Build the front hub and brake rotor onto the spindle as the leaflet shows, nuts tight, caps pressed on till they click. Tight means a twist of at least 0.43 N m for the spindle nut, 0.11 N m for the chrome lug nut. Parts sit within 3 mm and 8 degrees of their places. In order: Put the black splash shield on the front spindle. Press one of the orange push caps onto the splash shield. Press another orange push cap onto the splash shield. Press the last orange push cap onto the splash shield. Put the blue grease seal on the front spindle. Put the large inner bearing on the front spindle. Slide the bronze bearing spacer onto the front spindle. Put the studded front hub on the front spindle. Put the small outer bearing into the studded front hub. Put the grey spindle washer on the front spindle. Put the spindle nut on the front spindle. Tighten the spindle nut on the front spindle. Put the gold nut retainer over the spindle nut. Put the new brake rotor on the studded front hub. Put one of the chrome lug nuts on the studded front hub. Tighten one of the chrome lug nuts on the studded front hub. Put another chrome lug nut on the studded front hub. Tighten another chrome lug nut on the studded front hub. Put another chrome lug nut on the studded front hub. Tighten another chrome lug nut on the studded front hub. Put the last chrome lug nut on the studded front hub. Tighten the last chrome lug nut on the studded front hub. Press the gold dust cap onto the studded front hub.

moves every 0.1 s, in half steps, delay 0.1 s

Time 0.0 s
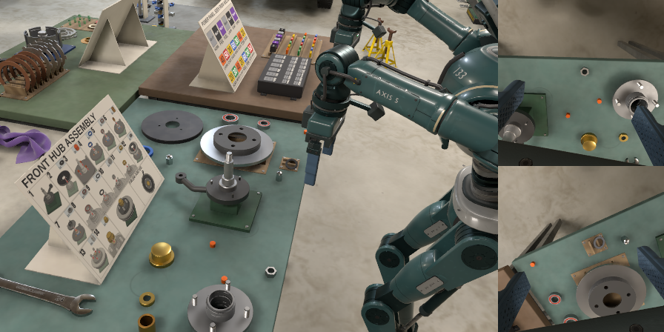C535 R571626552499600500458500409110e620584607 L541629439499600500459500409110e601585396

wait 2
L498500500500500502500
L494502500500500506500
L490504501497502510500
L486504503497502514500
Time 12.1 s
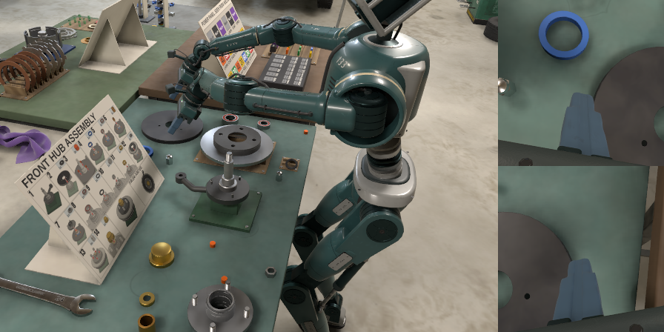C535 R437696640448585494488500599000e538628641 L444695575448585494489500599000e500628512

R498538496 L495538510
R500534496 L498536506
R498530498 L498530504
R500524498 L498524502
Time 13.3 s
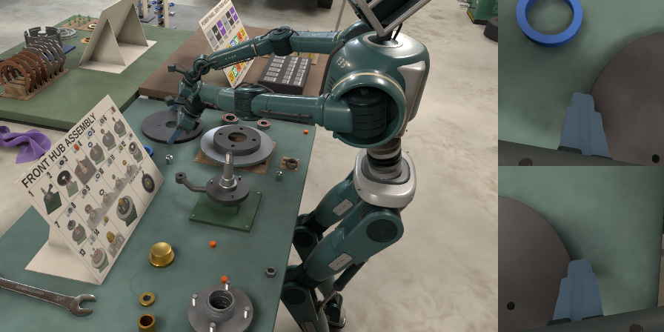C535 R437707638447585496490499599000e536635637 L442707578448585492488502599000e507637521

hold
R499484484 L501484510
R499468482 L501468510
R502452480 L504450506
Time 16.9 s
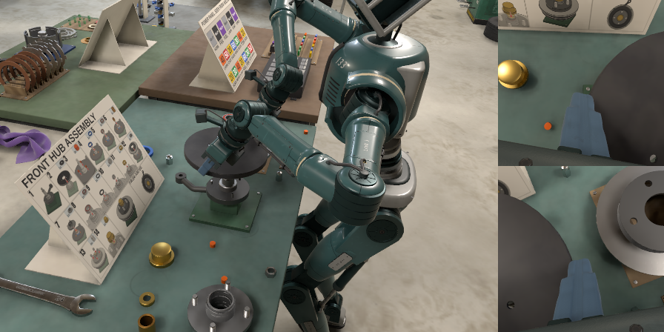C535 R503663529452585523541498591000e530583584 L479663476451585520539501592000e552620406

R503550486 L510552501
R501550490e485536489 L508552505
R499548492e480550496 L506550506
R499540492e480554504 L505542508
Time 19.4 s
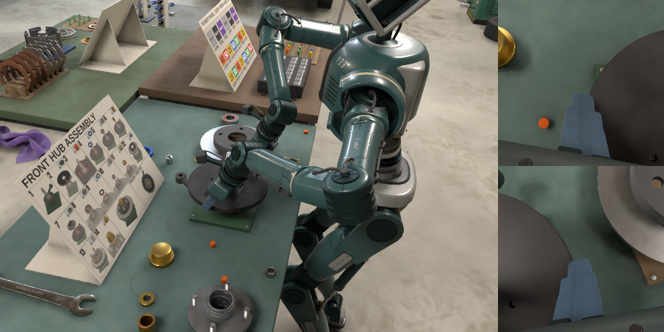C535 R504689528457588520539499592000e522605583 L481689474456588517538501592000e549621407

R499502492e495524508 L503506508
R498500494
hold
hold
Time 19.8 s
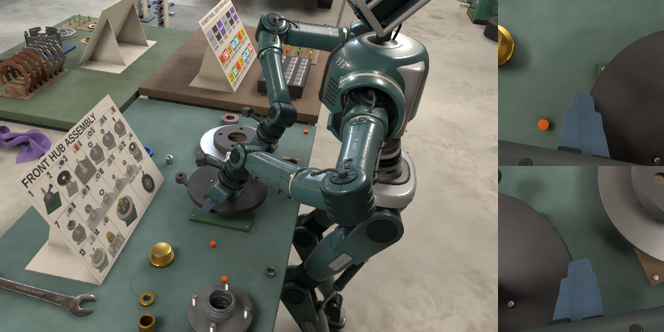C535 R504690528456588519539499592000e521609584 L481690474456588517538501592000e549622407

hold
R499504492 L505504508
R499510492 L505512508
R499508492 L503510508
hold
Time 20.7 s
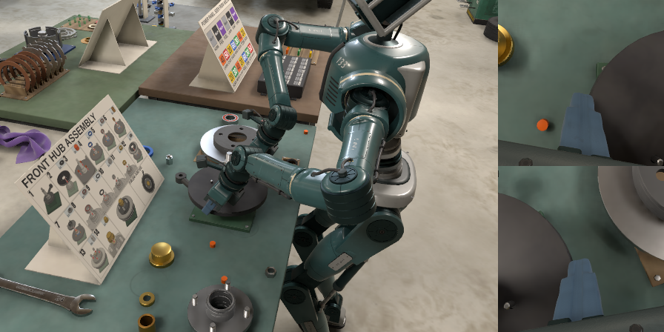C535 R504692528456588520539499592000e521610583 L481691474455588518538501592000e548622407

R505496508 L497500492
R507486517 L493490485
R507474519 L493474485
R505468514 L495466488
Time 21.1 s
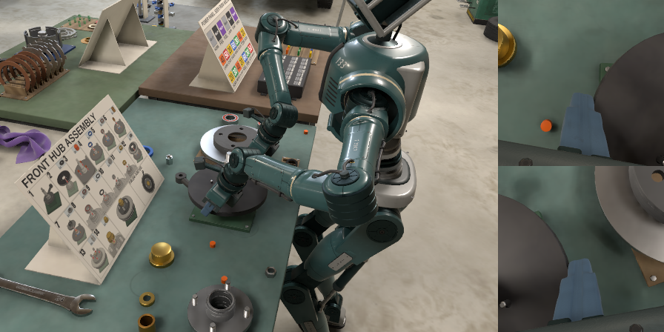C535 R505690530456588518539500592000e521608587 L480690472456588519539500592000e551622406

R503466510 L495466488
R501478508 L497480492
L498492498
hold
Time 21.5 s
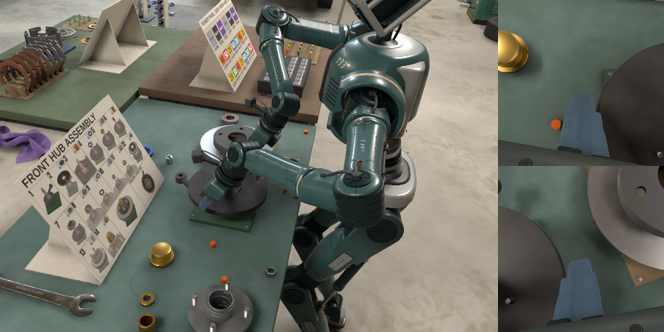C535 R506684532456588518538500592000e522605589 L479685470456588519539500592000e553622406

hold
R504494524500496498500 L507506483498492500533
R506488553498492498500 L515514461498484498500
R506480583498486498500 L527524438500476496500e557512492
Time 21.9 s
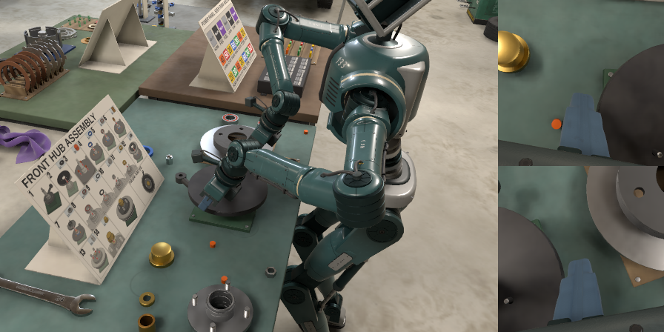C535 R506684535456588517537500593000e522603595 L480686468455588516535500594005e556622405

R506476601498482496500 L532532420498470496500e569516491
R509472611498480494500 L537534411498464496500
R509472613498480494500 L539536409498464496500
R509472615500482494500e572470632 L537536409498464496500
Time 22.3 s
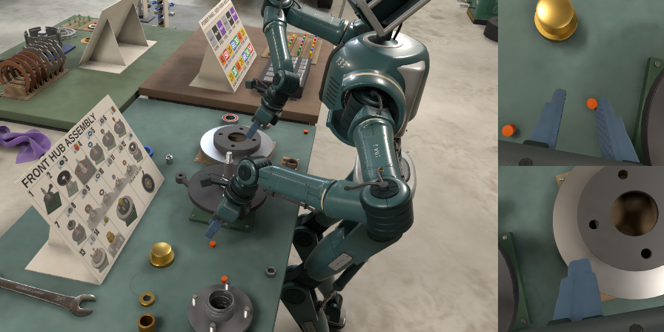C535 R508678557457590510524501597000e530597623 L487692451456589506513500599033e571625404

R509472615500482494500e588474627 L535532414498466496500
R511472617500480494500e607484627 L529526432500474496500
R511474615500480494500e617496615 L520516455500482498500
R509472615500480494500 L510508477
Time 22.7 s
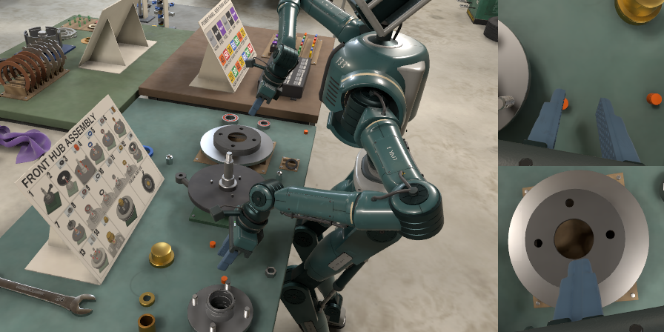C535 R510673579459591504511500599000e546593644 L493698436457590497493500600033e580625404

R509472615500480494500
R511472615500480494500
R510474609502482494500
R507478589502486494500
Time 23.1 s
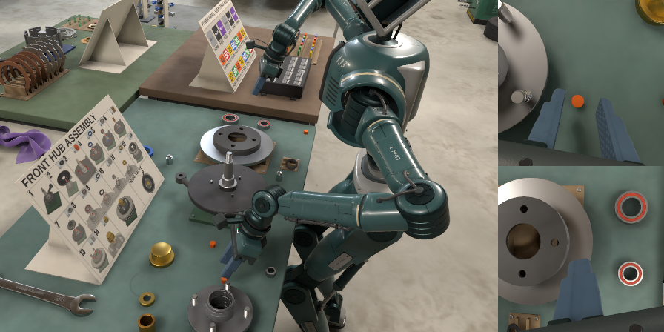C535 R513666606463593497495501600000e581600666 L495699433458591496489500599033e582625405

R505486563502490496500
R501492534502494498500
hold
R500500502 L500502500
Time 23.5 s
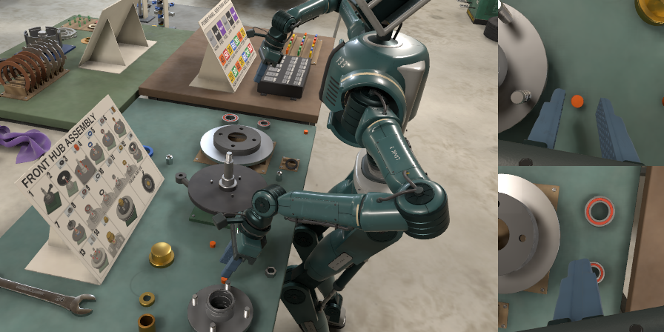C535 R514664617466594496488500599000e589604668 L494699433458591495489500599033e582625405

hold
L500504500
L500518500
L502534498
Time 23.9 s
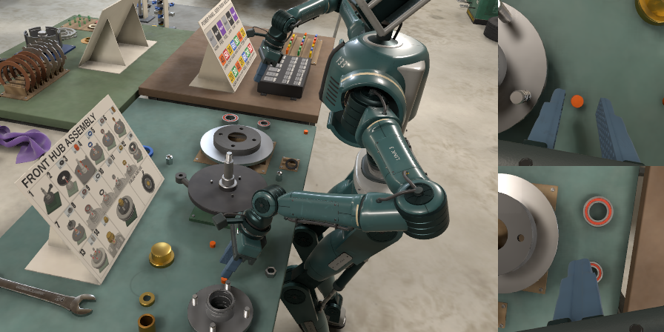C535 R514664617466594496488500599000e589604668 L494700433458591495489500599033e581625404

L502540498
L502536500
L502522500
L500508500
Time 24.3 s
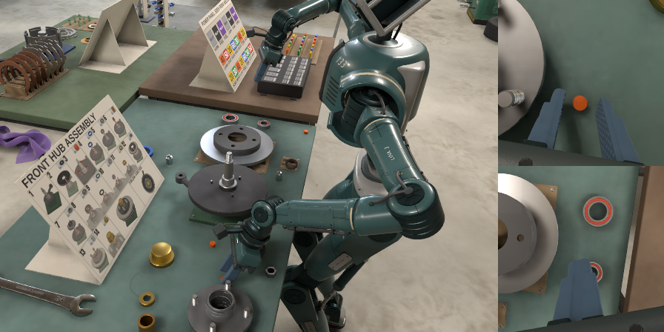C535 R514664617466594496488500599000e589604668 L495708433458591495489500599033e578625404

hold
L500500500500500500467
hold
hold
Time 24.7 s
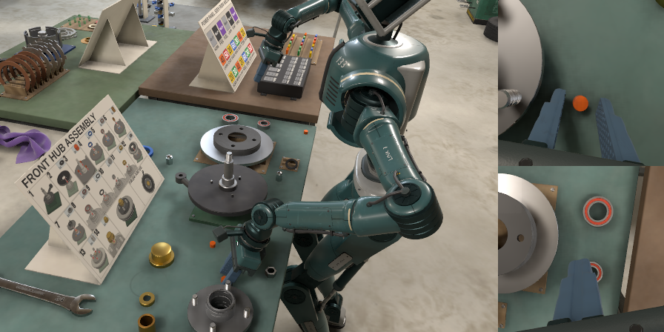C535 R514664617466594496488500599000e589604668 L495708433458591495489500599024e577625404

hold
hold
hold
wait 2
L500478502
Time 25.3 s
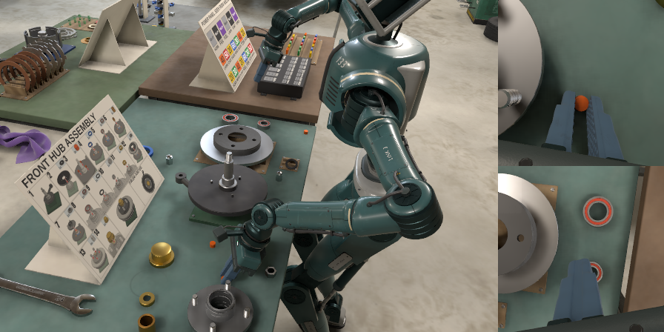C535 R514664617466594496488500599000e589604668 L495708433458591495489500599014e578625404

L497456510500504500500
L494444530500532500500
L488442549500566500500
L487442565500588498500e492486497
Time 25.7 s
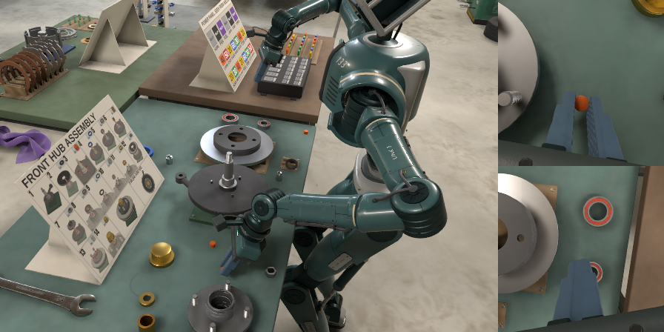C535 R514664617466594496488500599000e589604668 L494700436458591499499500600014e580624404

L484444577502598498500e474496496
L486450583502602500500e450500498
L485458585502602500500e432500499
L487468589502606500500e409500503
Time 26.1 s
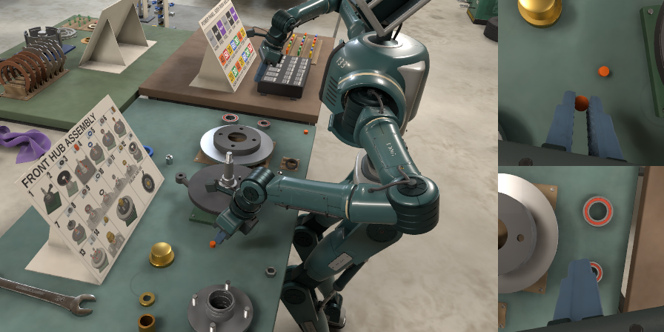C535 R514664617466594496488500599000e589604668 L491688453470591529569500572014e571622404

L487478589502604500500
L489488589502602500500
L489494589500604500500
L489498589500604500500
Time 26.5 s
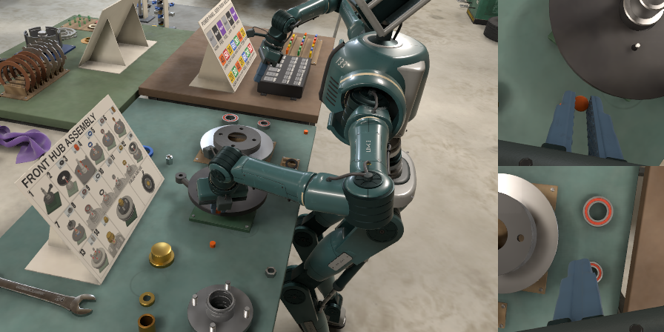C535 R514664617466594496488500599000e589604668 L489683472498591542600500504014e546620408

L487496587502602500500
L487492585502602500500e374488578
L486490583500602500500e381484591
L484490577500600500500
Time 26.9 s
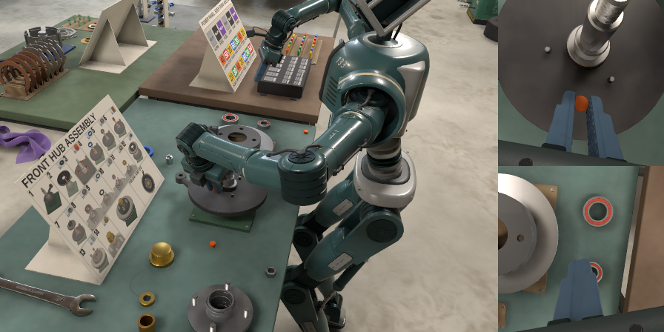C535 R514664617466594496488500599000e589604668 L486682488525590534581500442014e526619419

L485496565500590500500
L490510545502560500500
L496524524502528500500
L497520508
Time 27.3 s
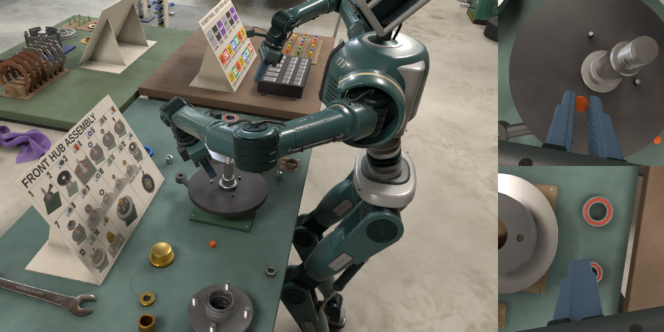C535 R514664617466594496488500599000e589604668 L483682502540590513532500405014e507618438

hold
hold
hold
L502500498
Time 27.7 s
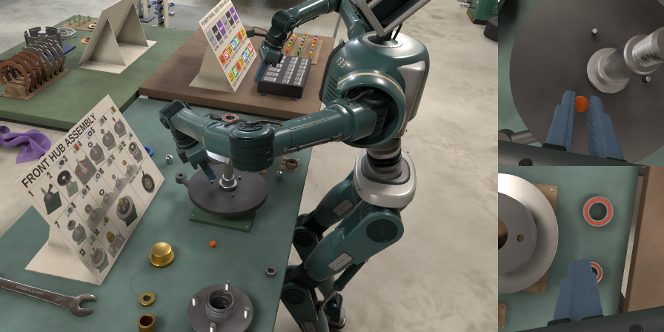C535 R514664617466594496488500599000e589604668 L483684503541590512529500404014e506619439

L502502496
L502508498
L500516498
L500518500
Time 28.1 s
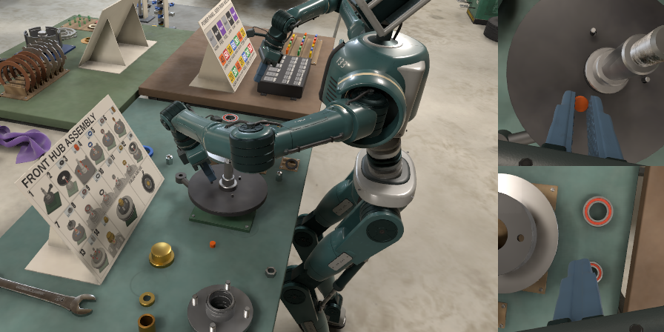C535 R514664617466594496488500599000e589604668 L483686503541590512529500404014e506620439

L500518500
L500518500
L500518500
L502516500
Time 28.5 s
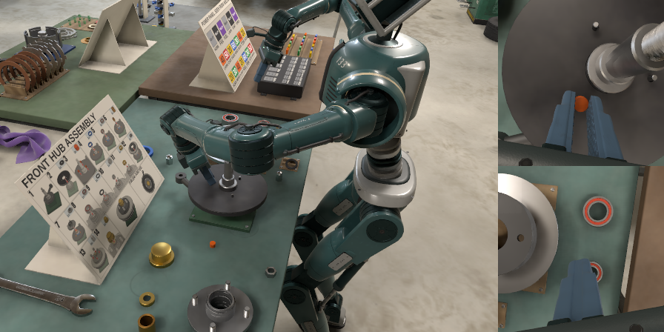C535 R514663617466594496488500599000e589604668 L483688503541590513529500404014e506621439

hold
hold
L502504500
L502496500
L502492500
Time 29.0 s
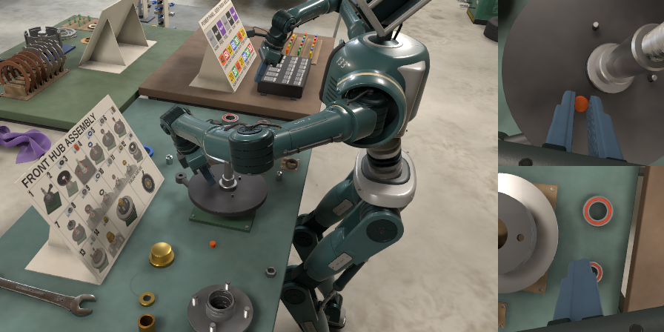C535 R514664617466594496488500599000e589604668 L483688503541591512529500404014e506621439

R500498500
L502492500500502500500
hold
L502492500500500498510
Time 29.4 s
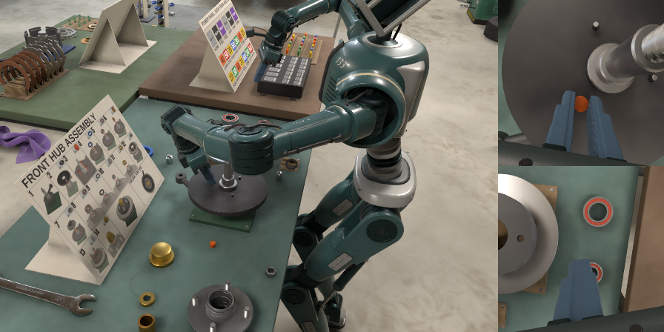C535 R514664617466594496488500599000e589604668 L483688503540591512528500404014e506621439

L502496500
L500504500
hold
hold
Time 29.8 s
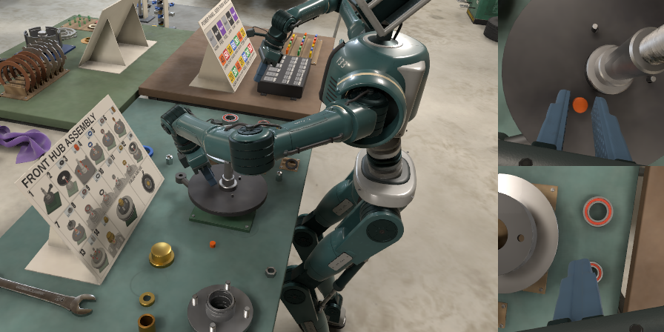C535 R514664617466594496488500599000e589604668 L483688503541591512529500404024e506621439

hold
L501482490500498500509e505486490
L500468476500490500500
L504474446500476500500
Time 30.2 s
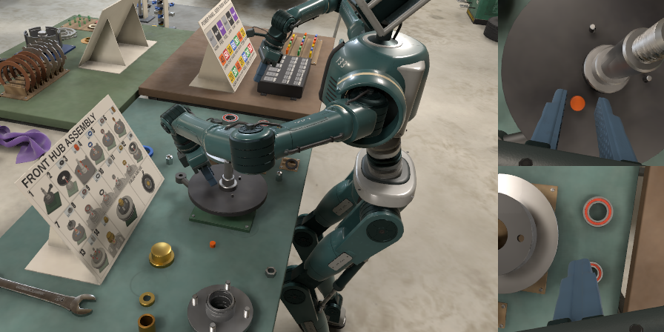C535 R514664617466594496488500599000e589604668 L483685501540591514532500405033e508619437

L507490414498462500500
L508498396498452500500
L508502392500450500500
L510518396500450500500
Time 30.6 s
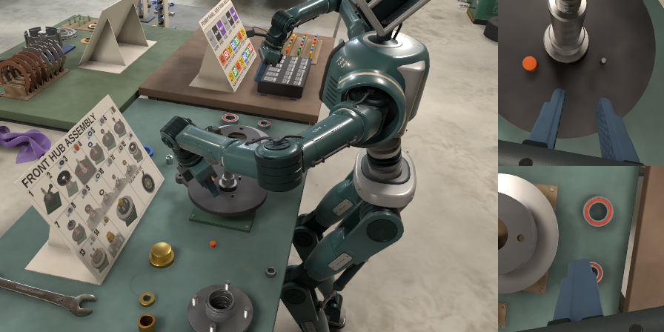C535 R514664617466594496488500599000e589604668 L485684481534591525560500420033e523619420

L508536402500452500500
L506550422500458500500
L502556442498466500500
L503552466498480500500
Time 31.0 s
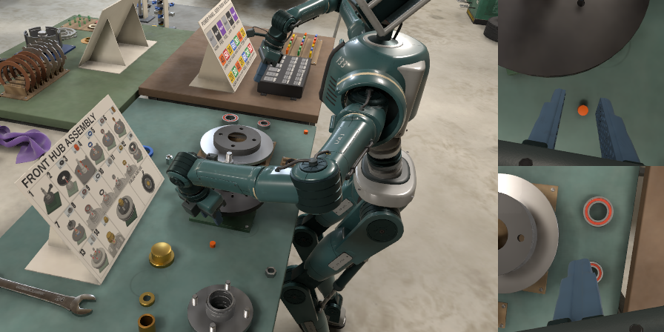C535 R514664617466594496488500599000e589604668 L486693464524591535582500443033e537621412

L501542484
L500526496
hold
hold
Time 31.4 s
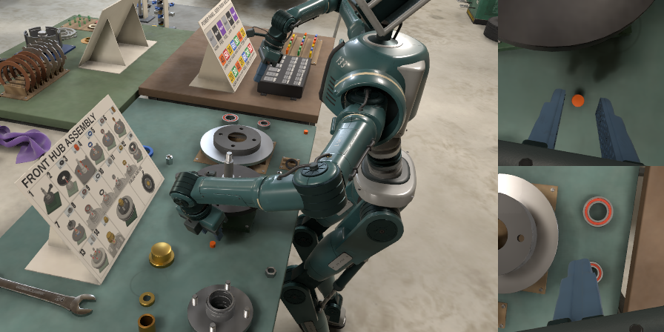C535 R514664617466594496488500599000e589604668 L486699462523591535584500445033e537622412

hold
L500518500
L500536498
L500542498
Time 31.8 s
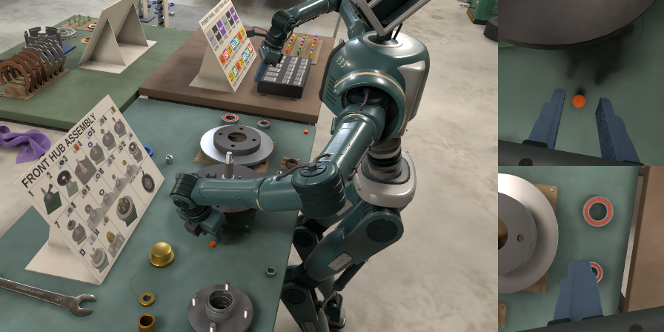C535 R514664617466594496488500599000e589604668 L486702462523591535584500445033e536623412

L500538500
L500522502
hold
hold
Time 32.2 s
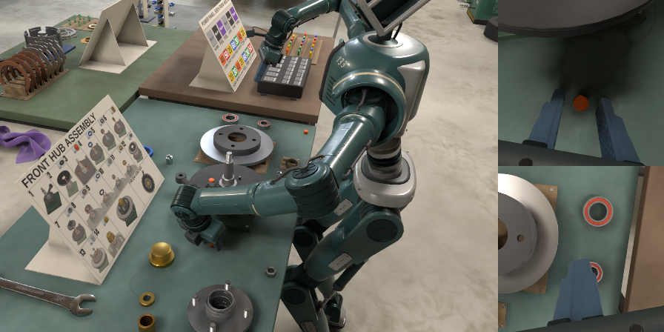C535 R514664617466594496488500599000e589604668 L486708462523591535584500445033e534624413

L500500500500500500467
hold
hold
hold
hold
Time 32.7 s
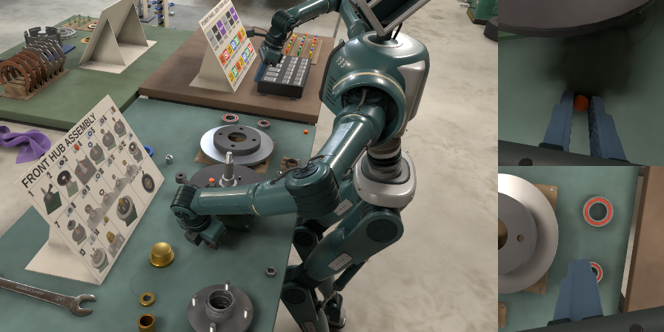C535 R514664617466594496488500599000e589604668 L486708462523591535584500445015e534624413

hold
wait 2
L500480500
L502460502
L503440510500494500500
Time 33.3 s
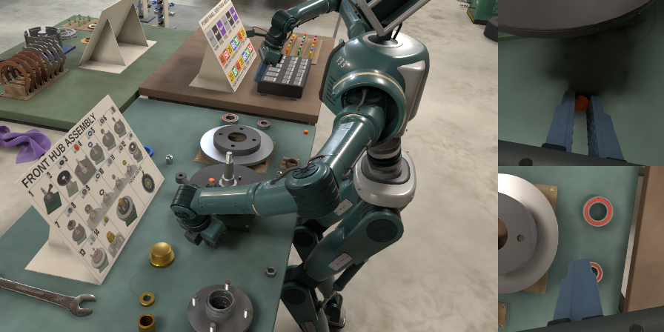C535 R514664617466594496488500599000e589604668 L486705462523591535584500445014e535624413

L508432521500488500500
L513420537500480500500
L520418554500476498500
L529432570500472498500
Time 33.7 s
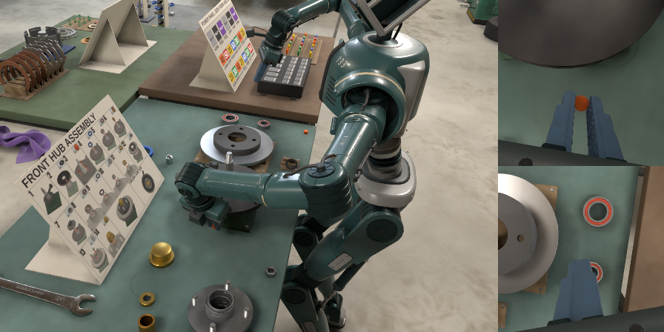C535 R514664617466594496488500599000e589604668 L489690468519591537589500455014e541621410

L534454581500472500500
L534474583502474500500
L532488575502478500500
L522508550502486500500
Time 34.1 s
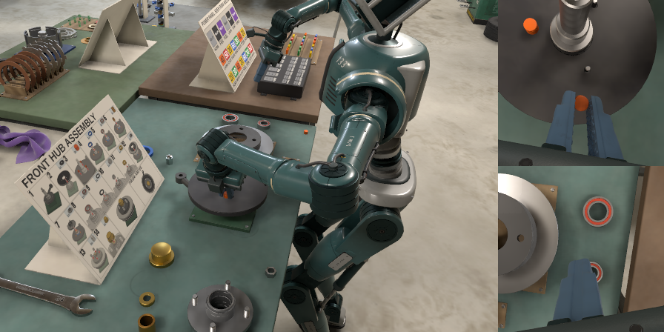C535 R514664617466594496488500599000e589604668 L496681484511591540596500473014e541620410

Re502500500 L510522523e488496505
L503520508
L500506502500500500500
hold
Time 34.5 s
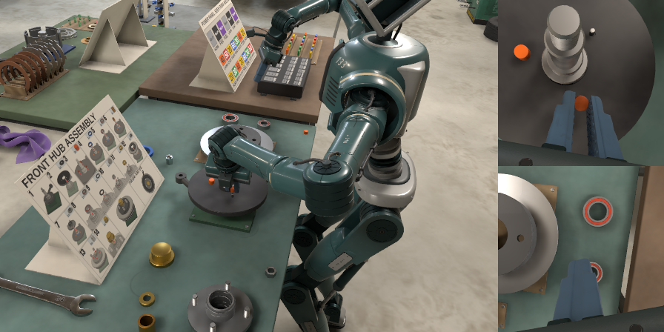C535 R514664617466594496488500599000e589604668 L498684489510591541597500477014e540620410

hold
L498510500
L498518500
L500522500
